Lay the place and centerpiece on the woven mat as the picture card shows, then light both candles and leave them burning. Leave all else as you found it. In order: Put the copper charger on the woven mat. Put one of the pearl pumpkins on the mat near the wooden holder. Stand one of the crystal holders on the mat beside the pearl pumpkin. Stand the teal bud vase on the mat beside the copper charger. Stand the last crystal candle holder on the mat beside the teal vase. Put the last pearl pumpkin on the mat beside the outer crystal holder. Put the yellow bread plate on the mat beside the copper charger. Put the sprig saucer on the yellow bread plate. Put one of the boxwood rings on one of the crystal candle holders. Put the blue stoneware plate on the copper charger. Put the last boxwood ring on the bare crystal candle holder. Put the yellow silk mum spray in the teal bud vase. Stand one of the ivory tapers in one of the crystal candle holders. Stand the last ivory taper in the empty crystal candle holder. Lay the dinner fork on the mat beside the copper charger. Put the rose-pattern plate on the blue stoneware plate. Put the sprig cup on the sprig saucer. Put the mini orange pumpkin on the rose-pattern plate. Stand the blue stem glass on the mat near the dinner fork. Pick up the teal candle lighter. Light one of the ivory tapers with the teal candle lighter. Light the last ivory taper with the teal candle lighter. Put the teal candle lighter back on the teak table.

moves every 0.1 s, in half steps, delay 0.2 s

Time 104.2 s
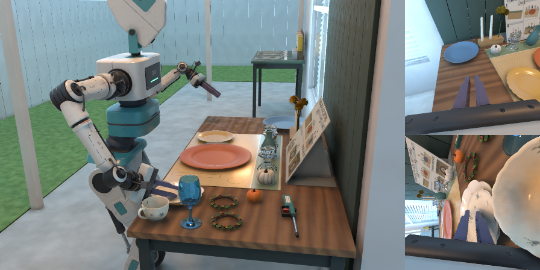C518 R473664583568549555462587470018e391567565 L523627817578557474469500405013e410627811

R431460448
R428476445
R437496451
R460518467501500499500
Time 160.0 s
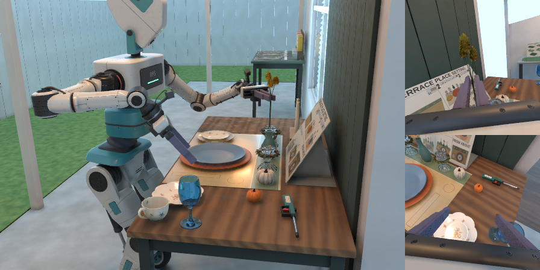C518 R489624573561579512519500402128e373575568 L576601678539502408408500461012e493629783

L501556499
L501560499
L501558499
L500558497
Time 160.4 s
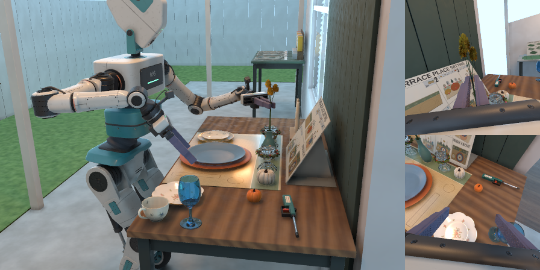C518 R489624573561579512519500402128e373575568 L576612678539502408408500461012e489634780

L500558500
L500554500
L499548499
L501536499
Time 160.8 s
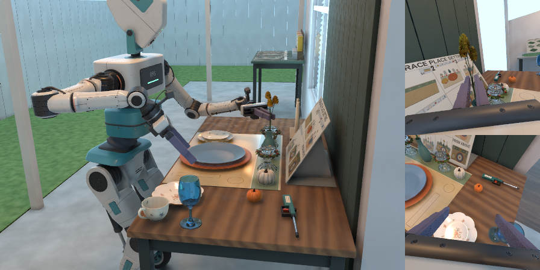C518 R489624573561579512519500402128e373575568 L576625678539502408408500461012e485638777

L500522500500500500524
L500510500
L500502500
hold
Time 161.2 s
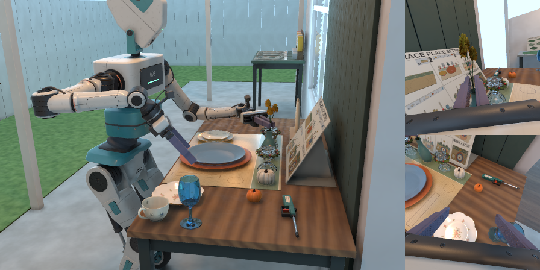C518 R489624573561579512519500402128e373575568 L576632678539502408408500461013e483640775

hold
L500500500
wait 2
L492500520
L483498539500498500500
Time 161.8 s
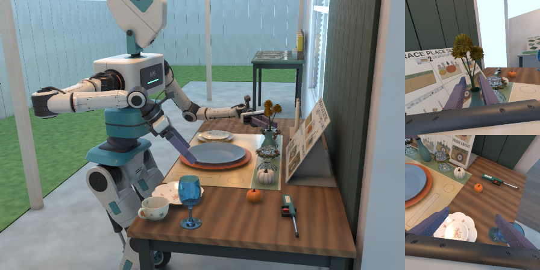C518 R489624573561579512519500402128e373575568 L576632678539502408408500461036e483640775

L471498547497492500500
L466500542496488499500
L475500526496492499500
Le492494520
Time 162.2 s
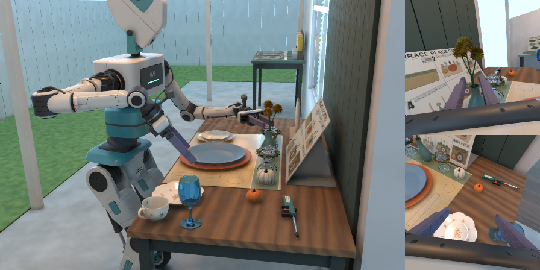C518 R489624573561579512519500402128e373575568 L571632686543501410410500457036e475641783

L496500502499496499514e502484527
L475502520494486497500e463496536
L450502541489474497500e413514533
L449502554489466497500
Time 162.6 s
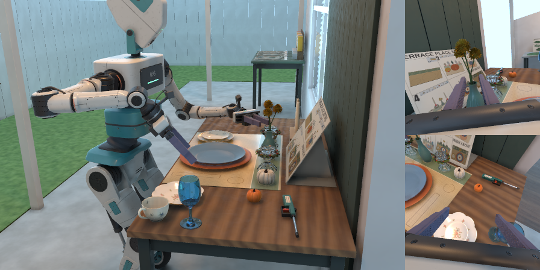C518 R489624573560579512519500402128e373575568 L568632688547498412412500453036e470640789

L460502559491464497500
L482504563494464500500
L500506566497464503500
L517506566500464506500
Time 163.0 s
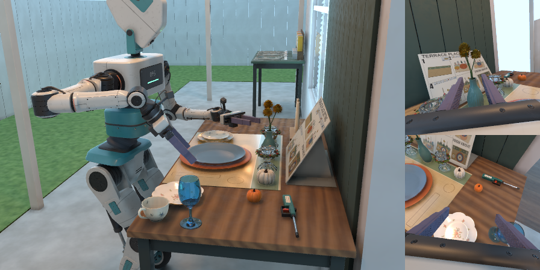C518 R489624573561579512519500402128e373575568 L558633700568492427426497432050e450642794

L527508564502466507500e530450562
L528510557502472507500e523468533
L527508545503478506500
L528506538503482506500
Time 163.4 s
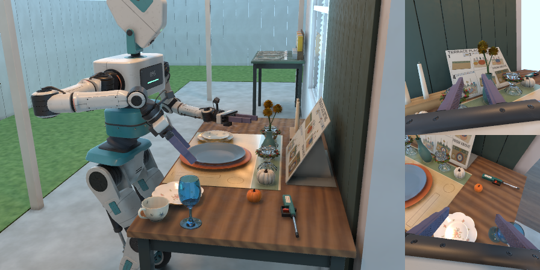C518 R489624573560579512519500402128e373575568 L562634715584496447446495416050e453633805

L531508540504482507500
L545510548506476511500
L562512557507472515500
L579516559509472520500
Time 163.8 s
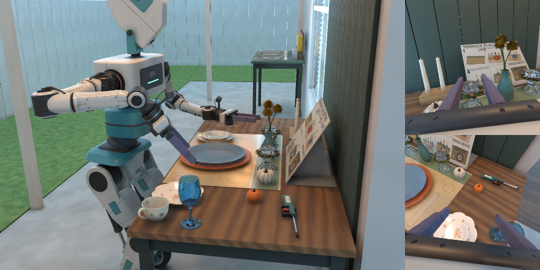C518 R489624573561579512519500402128e373575568 L568636724591501460460495409050e459628809

L589518555510472521500
L597518543510476524500
L600518532509482525500
L598518522508488527500
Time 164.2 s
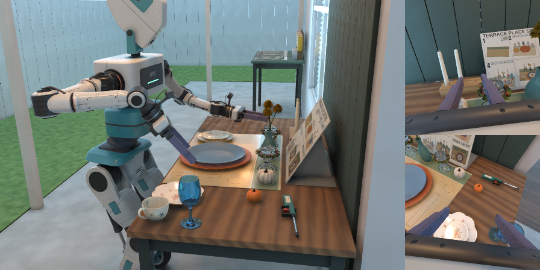C518 R489624573561579512519500402128e373575568 L586640736597517480480497402050e475623806

L591518512506492525500
L569510505503494520500
L544506503502496513500
L521504501
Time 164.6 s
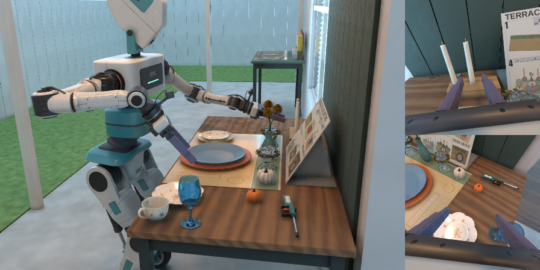C518 R489624573560579511519500402128e373575568 L607643741593535490490500401050e491619798

hold
hold
hold
L516506498
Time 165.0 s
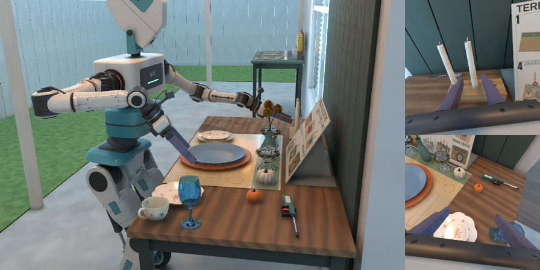C518 R489624573561579512519500402128e373575568 L611644741592539492491500400050e493618797

L531514496
L540518496
L540518496
L531514496
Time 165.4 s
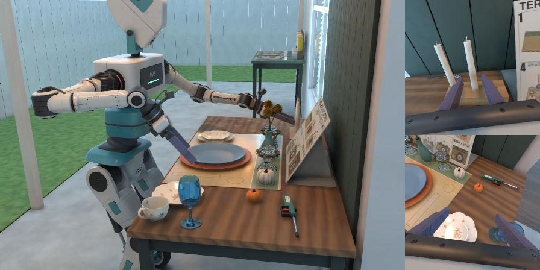C518 R489624573560579512519500402128e373575568 L617646741592539492491500400050e495619793

L520508497500500500460
L511504500501500501460
L506502500500500500460
hold
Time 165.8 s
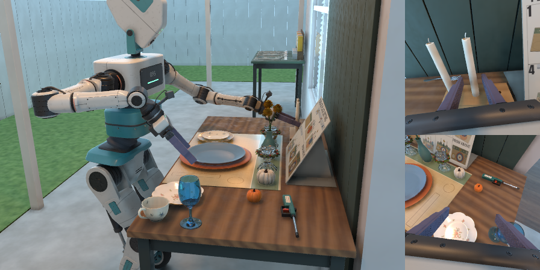C518 R489624573561579512519500402128e373575568 L622648740592539492491500400050e498619789

L501502499500500500500
L501500499500500500469
hold
hold
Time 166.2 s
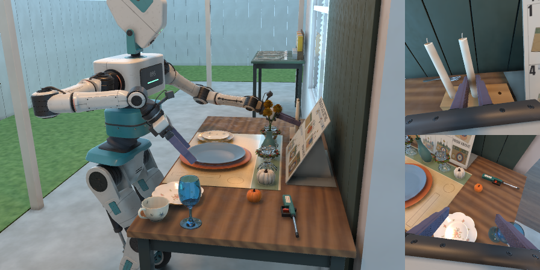C518 R489624573561579512519500402128e373575568 L622648740592539491491500400018e498619788

hold
L499480501
L499458501
L500442500
L501436496
L501434482499500501500e515484493
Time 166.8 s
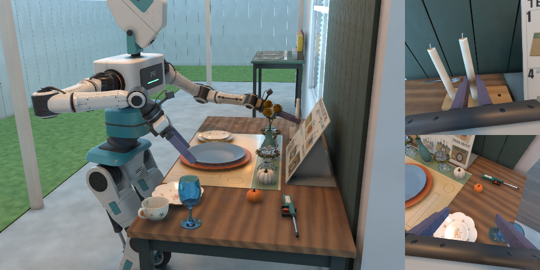C518 R489624573560579512519500402128e373575568 L622644740592539491491500400018e499618789

L501432465496498502500
L502424449494498500500
L500418439492498500500
L493418429492500500500
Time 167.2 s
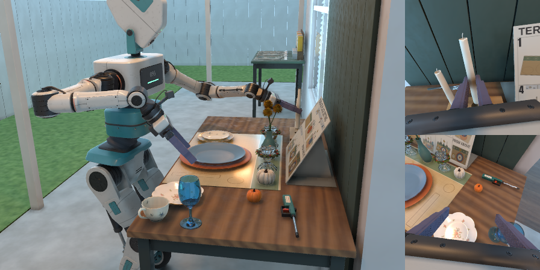C518 R489624573561579512519500402128e373575568 L622628735591540491492498400018e504613786

L483428423493500502500
L471442417493502502500
L461454410492504500500
L453464408492504500500
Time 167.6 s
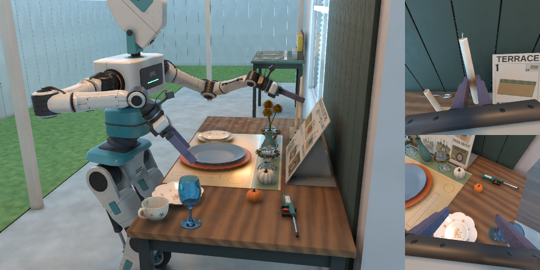C518 R489624573560579512519500402128e373575568 L620611719591540490492492401018e510610776

L450470408492504500500
L450472408492506500500
L448472406493506502500e508504439
L448470406493506502500
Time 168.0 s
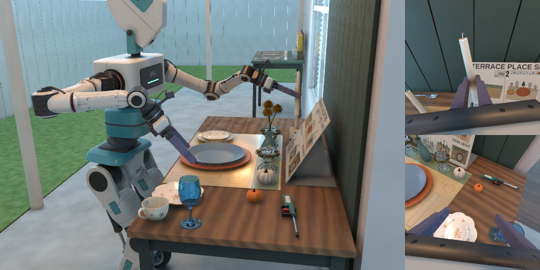C518 R489624573560579512519500402128e373575568 L610604699591539484489486402018e513610766

L448474406493506502500
L447478408492506500500
L444486408492506500500
L441510414493508502500
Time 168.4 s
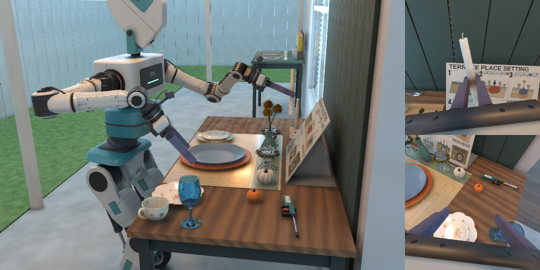C518 R489624573560579512519500402128e373575568 L598598678589539478485480403018e515609752

L439534422494508500500
L439558436494510500500
L442574448494510500500
L447578455493510502500
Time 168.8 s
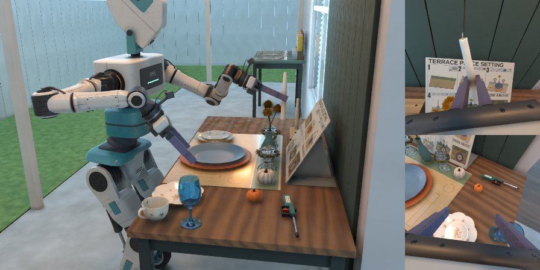C518 R489624573560579512519500402128e373575568 L585602660588538471480475405018e512614743

L450572460496508502500
L461554468499508501500e474534495
L474536478499506501500e482524496
L488518492
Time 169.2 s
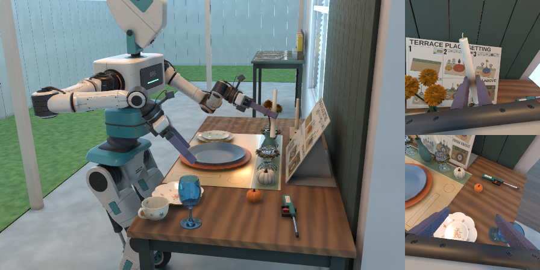C518 R489624573560579512519500402128e373575568 L574618650585537464474472408018e505623743

hold
L500500500
hold
L500502500
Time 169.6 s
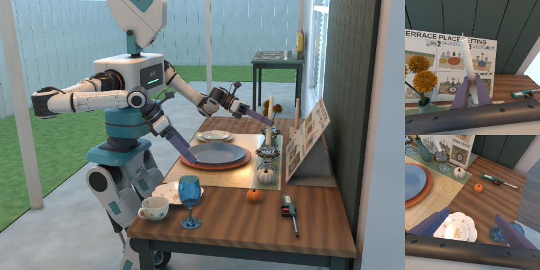C518 R489624573561579512519500402128e373575568 L572621648585538462472471408018e504625742

L500512500
L500520500
L501520501
L502512504
L502506507
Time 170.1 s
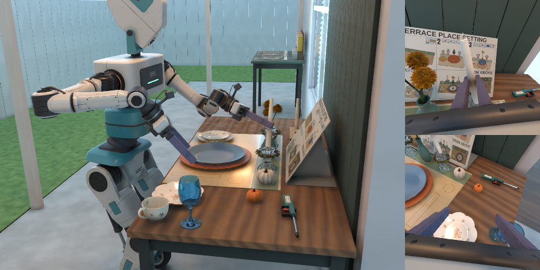C518 R489624573561579512519500402128e373575568 L572624648585538462472471408018e504625743

L503506508
L504506510
L506504511
hold
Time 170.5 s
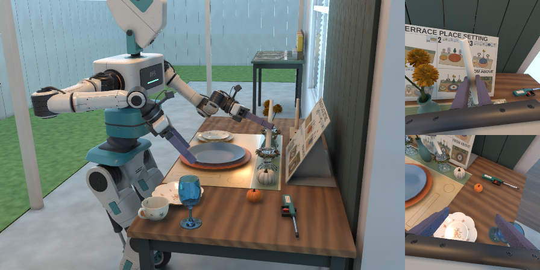C518 R489624573561579512519500402128e373575568 L572625649584538461472470409018e503626745

hold
hold
L501506501507498498500
L500504497511498497500
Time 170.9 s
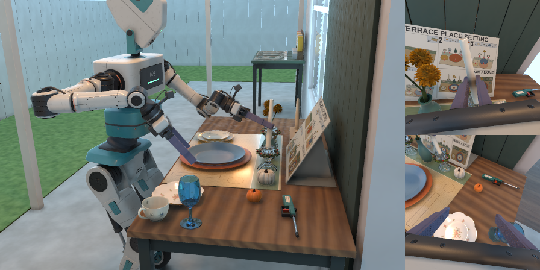C518 R489624573561579512519500402128e373575568 L572625650584537461472470409018e503626746

L501504496514498497500
L500504494514498497500
L500504494515500495500
L500504494515500495500
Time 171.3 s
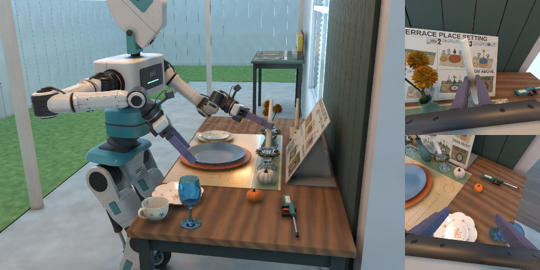C518 R489624573561579512519500402128e373575568 L572625649585538464472476407018e504625743

L500506494514498497500
L500506492514498497500
L500506492515500495500
L500506492515500495500
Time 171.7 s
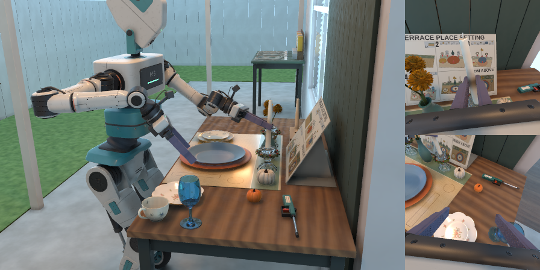C518 R489624573561579512519500402128e373575568 L571624647586539468471485405018e505623739

L500508492515500495500
L501508490515500495500
L501514493511500497500
L501520496507500498500
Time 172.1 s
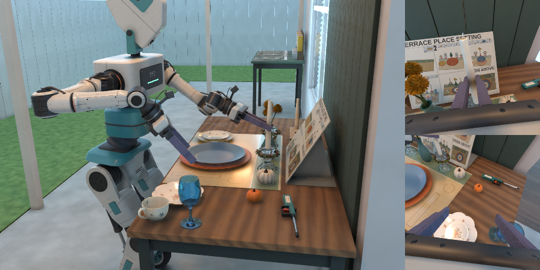C518 R489624573561579512519500402128e373575568 L570624644588539472471497404018e505621735

L503528497
L501536499
L503540500
L503538500
